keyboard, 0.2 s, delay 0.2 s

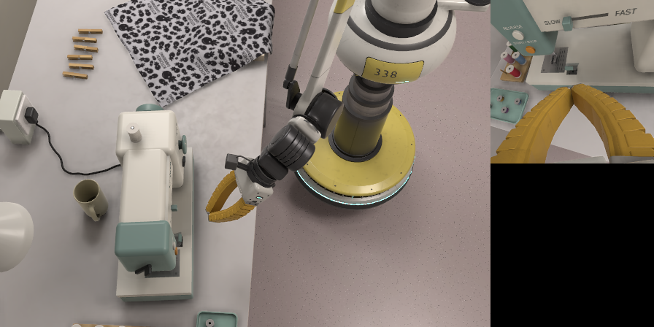R -95 1167 468, -65 71 -27, -28 10 95, 0. Camera 1321, -2 89 46, 100 2 0

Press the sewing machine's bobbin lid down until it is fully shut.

> a27 f10 s4 j1
